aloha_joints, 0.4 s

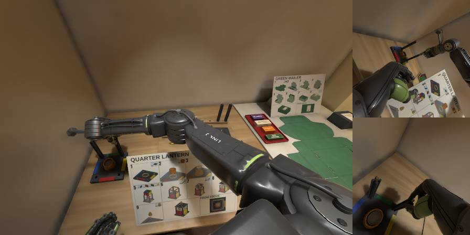R joints 77 -3 -92 58 41 -80 91, 606 43 154, 2 0 -100, 93 -37 2, 2, tips 16 34 123, 16 57 125, 6 45 63, -10 43 56, -22 42 51. L joints -49 11 -4 125 118 -21 -12, 271 100 151, 42 -90 8, -88 -39 26, 26, tips 15 -27 124, 21 -67 125, 4 -67 126, -12 -68 122, -27 -70 109. Torso joints 464. Base. Camera 93 -37 680, 67 -34 -66, -45 -89 0
[-0.847, 0.191, -0.069, 2.178, 2.063, -0.374, -0.213, 0.27, 0.015, -0.027, 0.124, 0.021, -0.067, 0.125, 0.004, -0.067, 0.126, -0.012, -0.068, 0.122, -0.027, -0.070, 0.109, 1.340, -0.060, -1.599, 1.008, 0.710, -1.393, 1.580, 0.02, 0.016, 0.034, 0.123, 0.016, 0.057, 0.125, 0.006, 0.045, 0.063, -0.010, 0.043, 0.056, -0.022, 0.042, 0.051, 0.464, 0.000, 0.000, 0.000]

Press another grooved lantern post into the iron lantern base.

[-0.849, 0.190, -0.069, 2.180, 2.063, -0.375, -0.215, 0.27, 0.015, -0.027, 0.124, 0.021, -0.067, 0.126, 0.004, -0.067, 0.126, -0.012, -0.067, 0.122, -0.027, -0.070, 0.109, 1.347, -0.052, -1.591, 1.031, 0.718, -1.415, 1.577, 0.00, 0.019, 0.065, 0.109, 0.023, 0.026, 0.108, 0.006, 0.045, 0.063, -0.011, 0.043, 0.056, -0.021, 0.042, 0.051, 0.464, 0.000, 0.000, 0.000]
